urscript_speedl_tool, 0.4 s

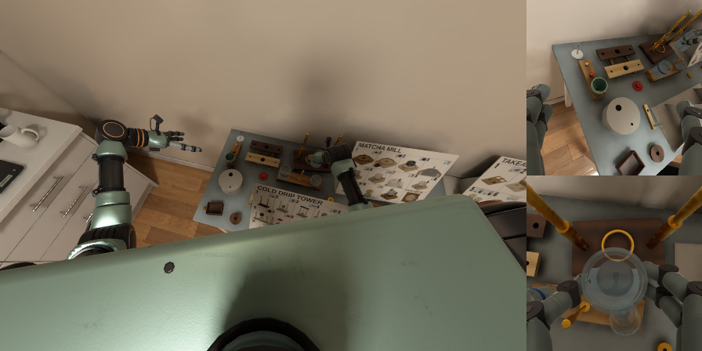R 265 726 431, 3 89 46, 100 0 -7, 50, tips 0 -34 145, 12 34 146, -12 33 146. L -297 577 418, 65 67 37, 69 -31 -65, 126, tips 0 75 145, 12 -74 147, -12 -74 147. Base. Camera 891, 0 90 43, 100 0 0

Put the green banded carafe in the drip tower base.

speedl(in_tool([-0.039, 0.003, 0.119, 0.00, 0.00, 0.00]), a=5) # right
rq_move(183) # right
set_thumb([0.000, 0.000, 0.000]) # right
set_index([0.000, 0.000, 0.000]) # right
set_middle([0.000, 0.000, 0.000]) # right
speedl(in_tool([0.001, 0.002, 0.000, 0.00, 0.00, 0.00]), a=5) # left
rq_move(0) # left
set_thumb([0.000, 0.000, 0.000]) # left
set_index([0.000, 0.000, 0.000]) # left
set_middle([0.000, 0.000, 0.000]) # left
set_base([0.000, 0.000, 0.000])
